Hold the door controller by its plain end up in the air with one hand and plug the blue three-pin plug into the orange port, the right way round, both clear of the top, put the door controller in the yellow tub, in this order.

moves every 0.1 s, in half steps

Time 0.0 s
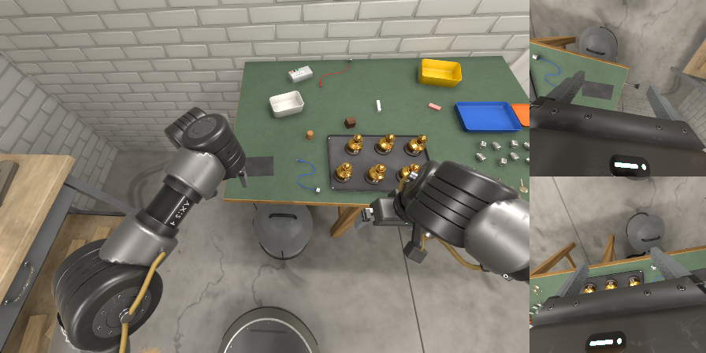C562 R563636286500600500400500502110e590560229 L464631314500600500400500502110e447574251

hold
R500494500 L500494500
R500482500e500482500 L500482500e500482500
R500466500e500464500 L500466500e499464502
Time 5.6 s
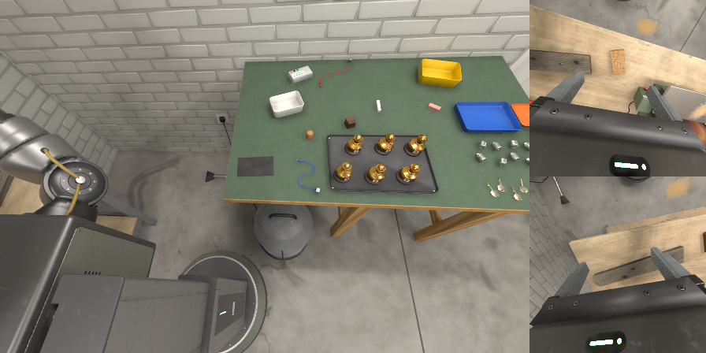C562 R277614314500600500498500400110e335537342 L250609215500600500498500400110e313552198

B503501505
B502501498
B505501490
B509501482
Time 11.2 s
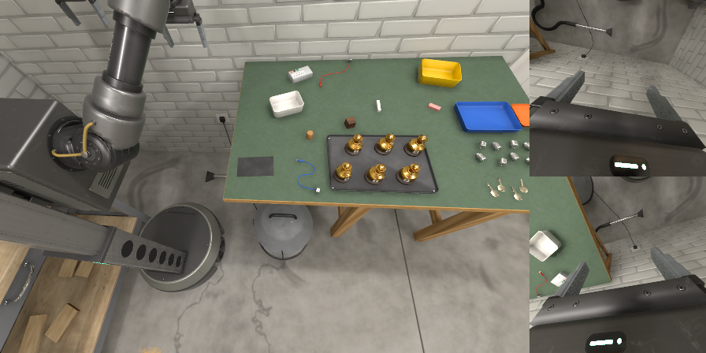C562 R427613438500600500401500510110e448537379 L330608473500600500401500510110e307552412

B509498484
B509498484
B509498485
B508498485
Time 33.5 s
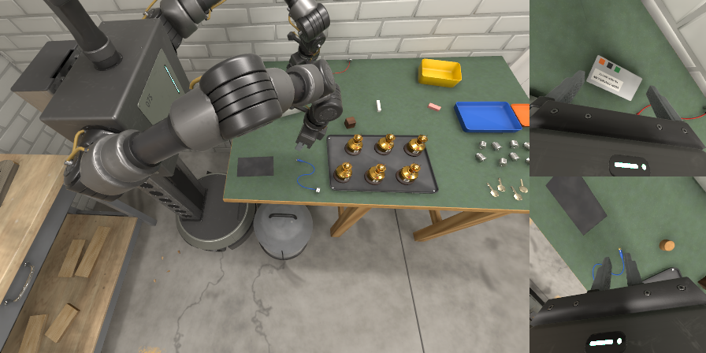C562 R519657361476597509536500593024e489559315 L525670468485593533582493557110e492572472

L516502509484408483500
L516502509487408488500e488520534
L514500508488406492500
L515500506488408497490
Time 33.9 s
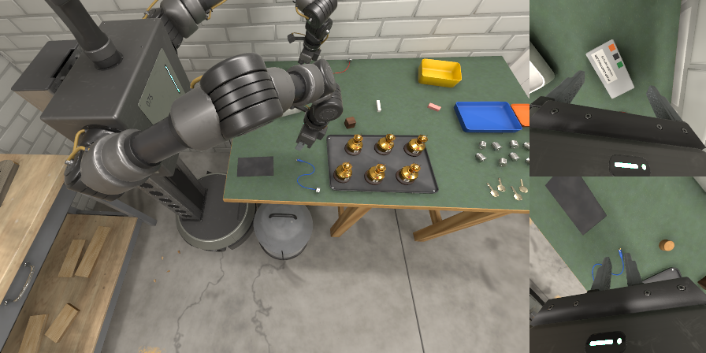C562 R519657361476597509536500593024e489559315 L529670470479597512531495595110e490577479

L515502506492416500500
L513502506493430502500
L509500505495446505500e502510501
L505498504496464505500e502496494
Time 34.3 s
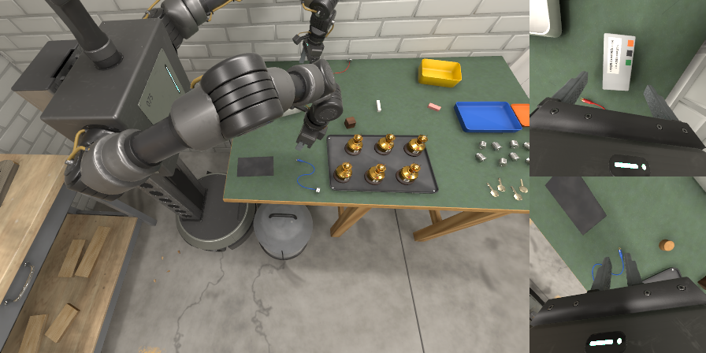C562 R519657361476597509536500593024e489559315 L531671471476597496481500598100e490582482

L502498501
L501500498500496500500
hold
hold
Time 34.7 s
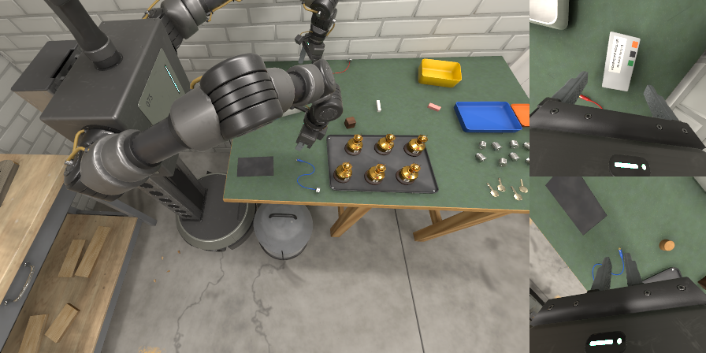C562 R519657361476597509536500593024e489559315 L532671471475597493474500597100e491581481

L502514501500498500472
L504530501500496500500
L502544499500496500500
L502546499
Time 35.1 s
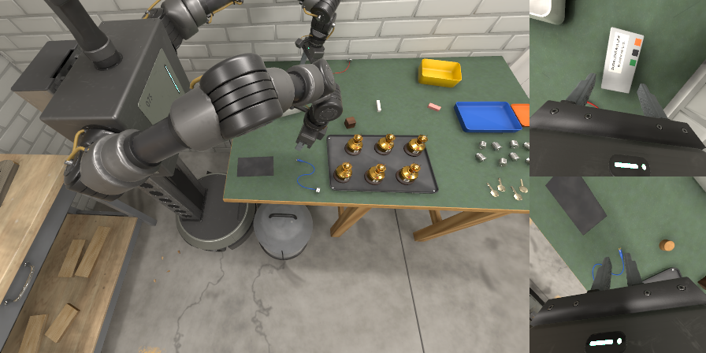C562 R519657361476597509536500593024e489559315 L532675471475597493473500596072e491584481

L500540500
L500526500
L500514500
hold
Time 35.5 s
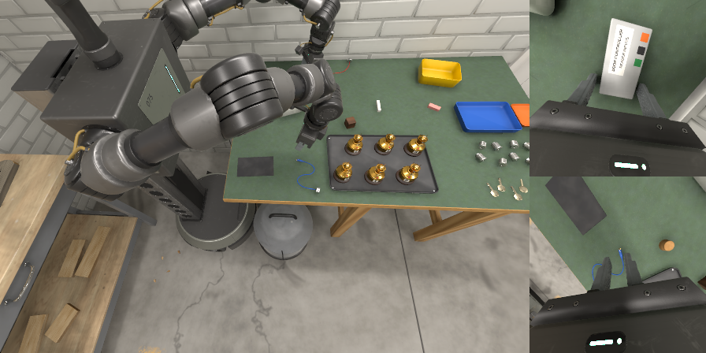C562 R519657361476597509536500593024e489559315 L532681471475597493472500596072e492589481

hold
hold
L498500499500500500468
hold
hold
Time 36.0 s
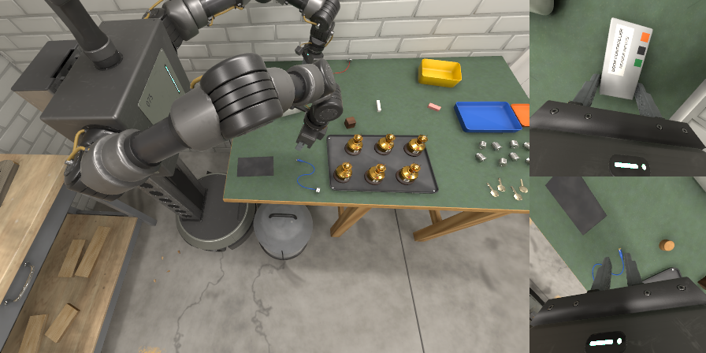C562 R519657361476597509536500593024e489559315 L532682471475597493472500596055e492589481

L500498500
hold
hold
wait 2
R502514499500498500500 L500482500
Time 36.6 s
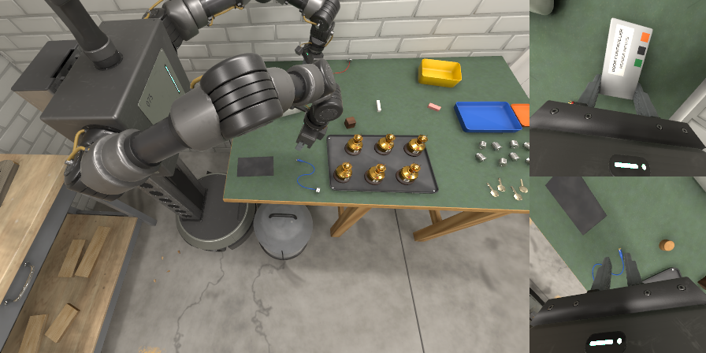C562 R519657361476597509536500593024e489559315 L532681471475597493472500596053e492589481

R507538498502496501500 L500452500
R511564497502494501500 L500418494498508499500
R512578495 L498394485493522496500
R507576496501496498500 L496392472488546492500e479420500
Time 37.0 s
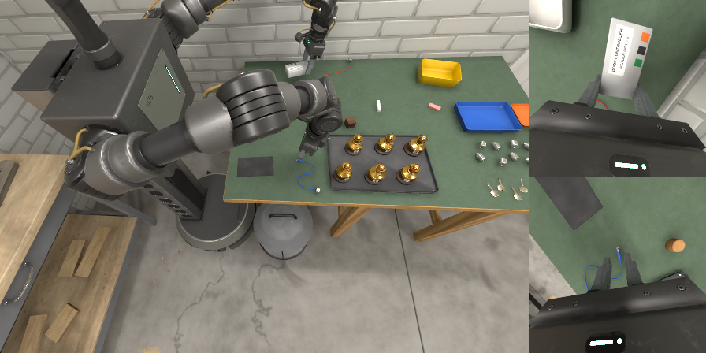C562 R521669360475596509533500594024e492567317 L532665470477597492482503598053e490580482

R503562497 L492410460480572488500e477424500
R500538500 L491436450477592485500e477438500
L490452445476598483500e479452502
R500504500 L493460444476600483500e479456500
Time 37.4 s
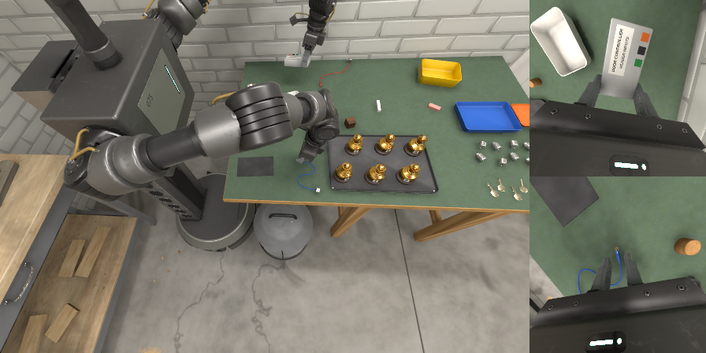C562 R522676360476597509532500595024e494573318 L531653460482598490542517589053e485567482

L492464446478600481500
L490464445481600480500e484472504
L491462443481602480500e486478504
L490462445483602479500e488474499
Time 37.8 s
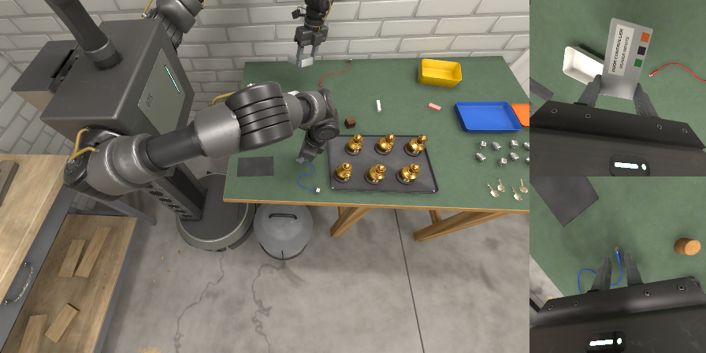C562 R522676360476597509533499595024e494573318 L529646449487598488590517539053e482561483

L492464446485602479500e488478499
L491464443486602477500e490480497
L491462443488602478500
L491462443488602476500
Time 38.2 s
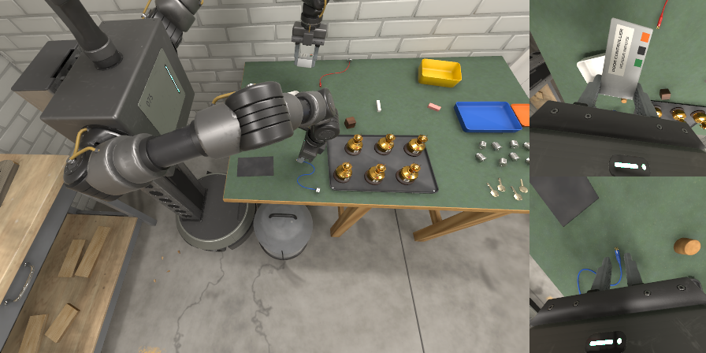C562 R522676360476597509533500595024e494573318 L527639439493599485596503471053e480556482

L490464445490602476500e494482492
L492464446493600475500
L492464446494602476500
L492462446495602474500
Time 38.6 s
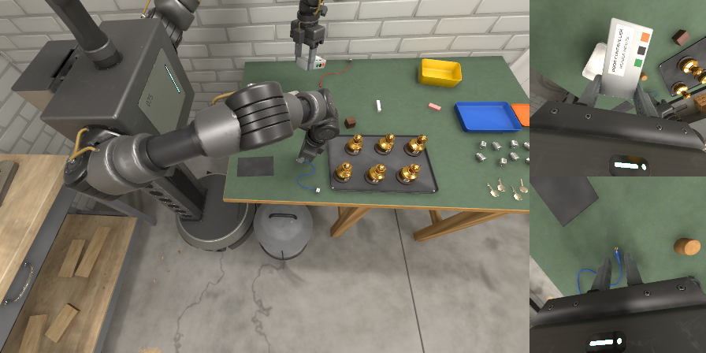C562 R522676360476597509533500595024e494573318 L525632428499599483554486417053e478552480

L490462445497600474500
L490462445497600472500e486464477
L490464445499600473500e484462475
L492464446502600471500
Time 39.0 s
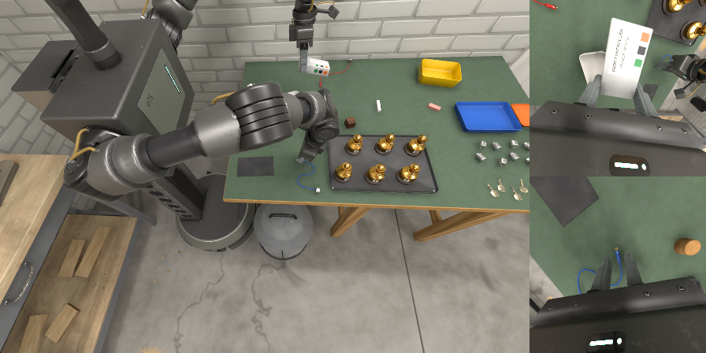C562 R522676360476597509533499595024e494573318 L523625418504598481486481403053e476545476

L492462446502602469500
L492464446504598472500
L491466450504592472500
L492470456505582474500e486470475
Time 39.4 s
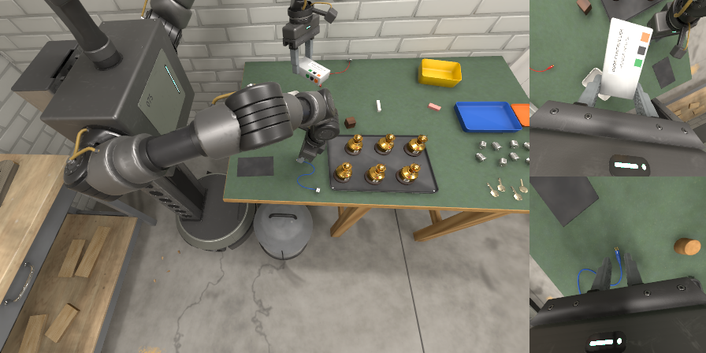C562 R522676360476597509533499595024e494573318 L522619407510597478427492432053e473539471

L493474465504566478500e485474479
L496482476504544487500
L499492489502520494500
hold
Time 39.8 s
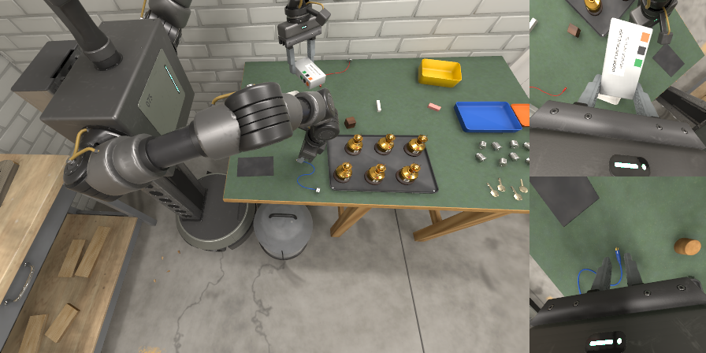C562 R521676360476597509533499595024e494573318 L521616403512597478412500453053e471535467

hold
L500500500498500499500
hold
R498500499
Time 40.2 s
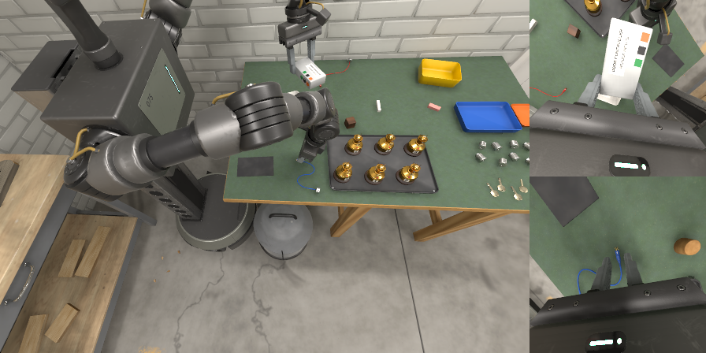C562 R522676360476597509533499595024e494573318 L521616403512597477412500453053e471536468

R498504499
R500510500500502500496
R500512500
R498512499
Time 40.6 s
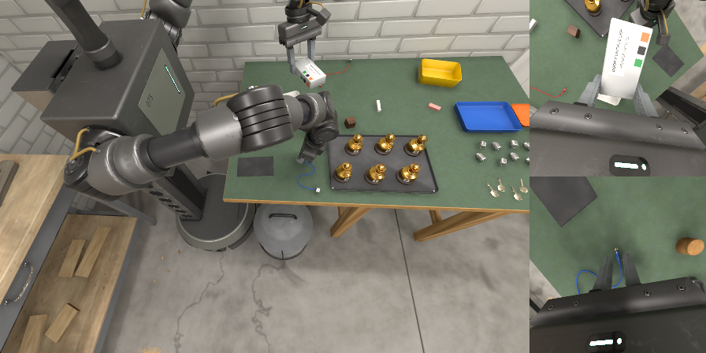C562 R522678360476597509533499594020e494574318 L521616403512597477412500453053e471536468

R498512499
R498512499
R500510500
R500510500
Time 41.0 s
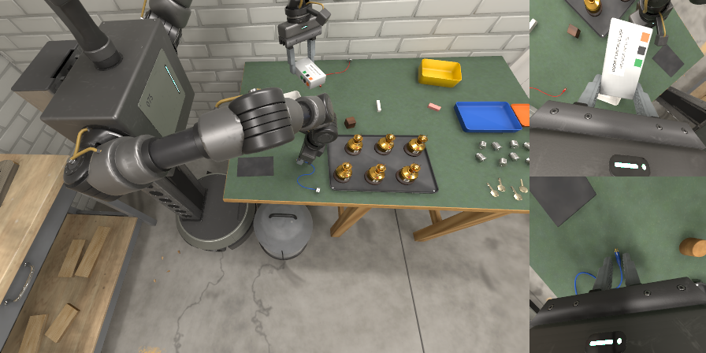C562 R521680360476597509533500594020e495576318 L521616403512597477412500453053e471536468

R500510500
R498510499499502502500
R498508499
R500506500
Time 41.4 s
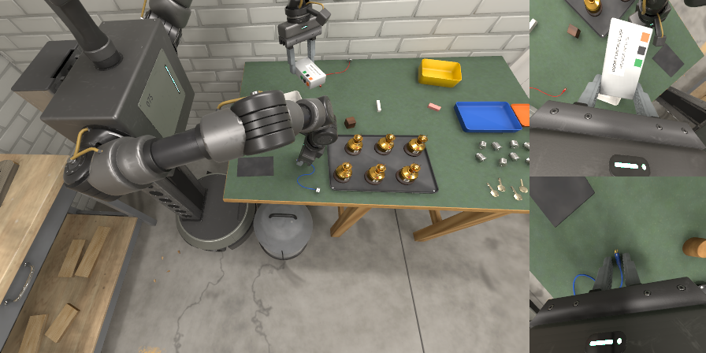C562 R521682360475596509534500594020e495577318 L521616403512597477412500453053e471536468

R500506500
R500500500
hold
hold
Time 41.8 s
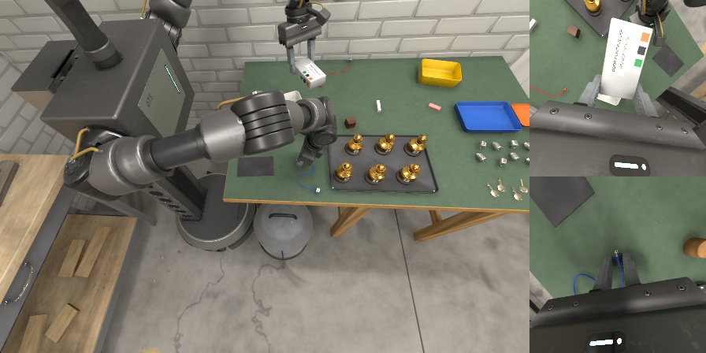C562 R521682360475596509534500594020e495577318 L521616403512597477412500453053e471536468

hold
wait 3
R501500502500500500480
hold
hold
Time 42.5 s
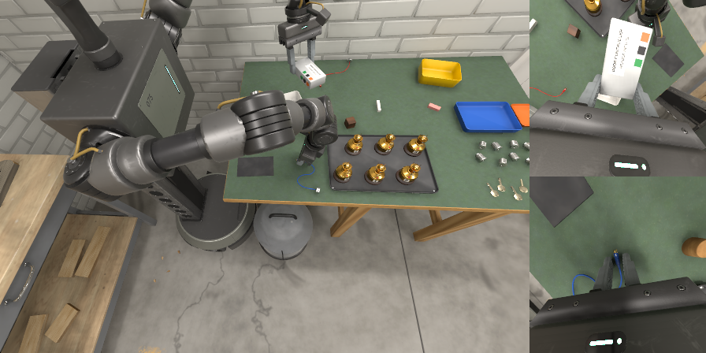C562 R521682360475596509534500594012e495577318 L521616403512597477412500453053e471536468

hold
hold
hold
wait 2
R499494498
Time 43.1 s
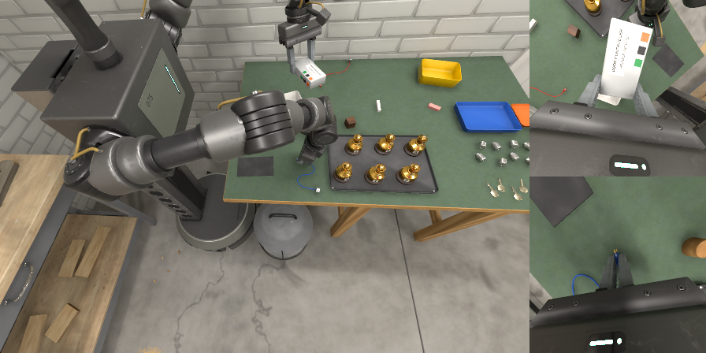C562 R521682360475596509534500594006e495577319 L521616403512597477412500453053e471536468

R498470499
R500440500
R498408499497508497500
R496388499495520496500
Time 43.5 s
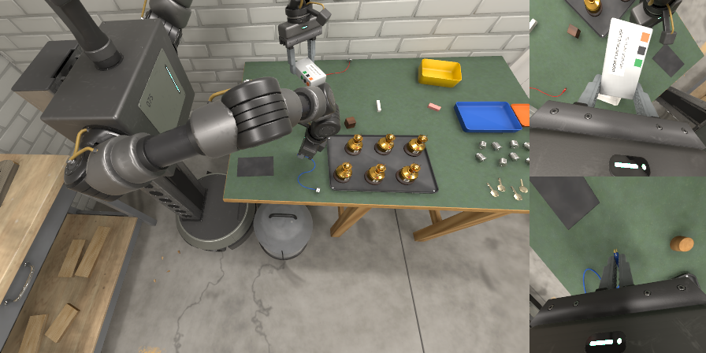C562 R521669360477597509537501593006e493570317 L521616403512597477412500453053e471536468

R494380500493534496500
R494382498491544495500
R494384498491552495500
R494386498491554495500
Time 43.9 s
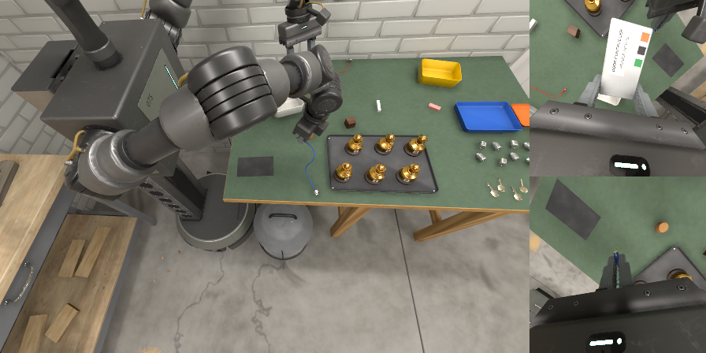C562 R520646360483598510564504577006e487554312 L521616403512597477412500453053e471536468

R494386498493554496500
R494388498493556494500
R490400497493568494500
R485414496494584492500 L499498496
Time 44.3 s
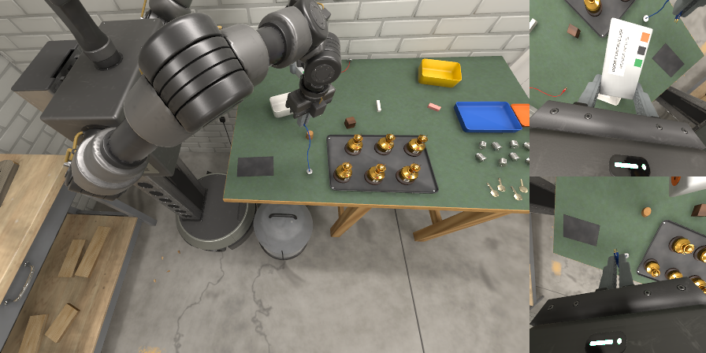C562 R519625360491599511590503543006e479543307 L521616403512597477412500453053e471536468

R479438494496594493500 L499500475
R477456493500602492500 L498500449
R475472493505606491500 L498500425
R476480491507606491500 L499498415
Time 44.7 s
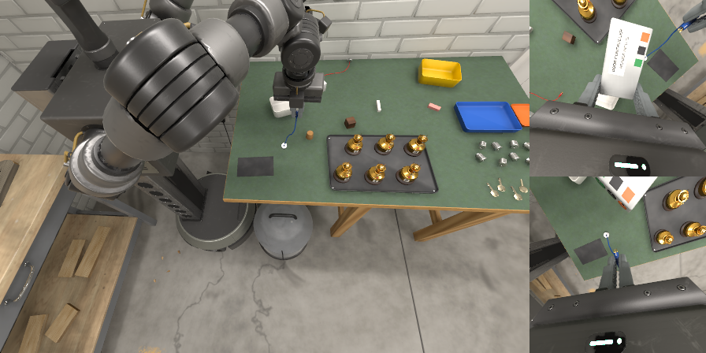C562 R514617359506599512597497476006e476539298 L521616393512597477412500453053e474536462

R475484493510606493500 L498500425
R478486496514604494500e494498469 L497500445
R491488504516596494500e495498480 L497498472
R503490511516582496500e500500494
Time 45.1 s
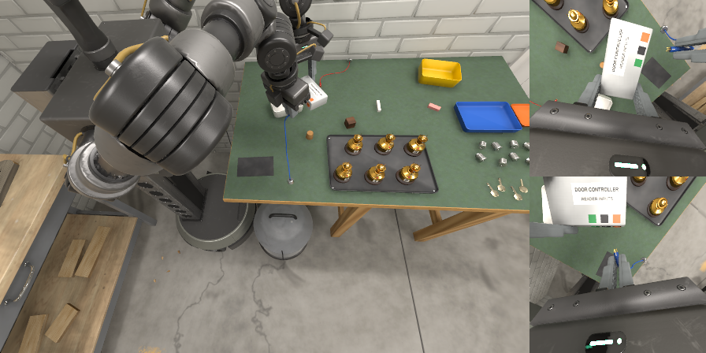C562 R511614358519597513561499421006e475539292 L520616383512597477412500453053e477535452

R518494518511552497500e506504510 L500498500
R528498518e507504521
R523500513
R511500505
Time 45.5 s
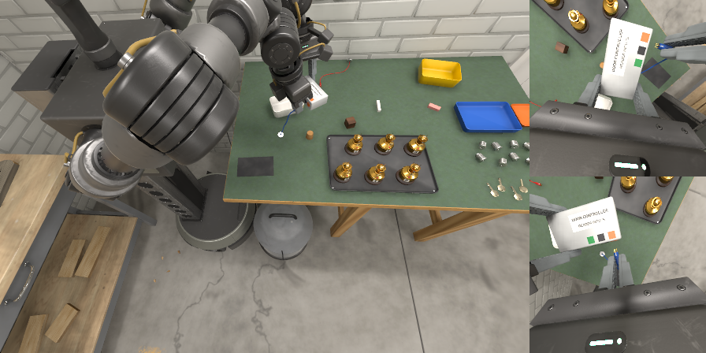C562 R516614361522597513548501412006e476540294 L520616383512597477412500453053e477535452

hold
hold
R498498499500502500500
hold
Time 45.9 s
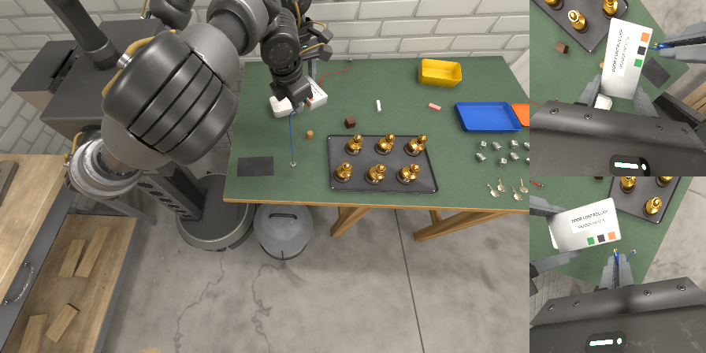C562 R515614361522597513547501412006e476540295 L520616383512597477412500453053e477535452

hold
R500500500
hold
hold
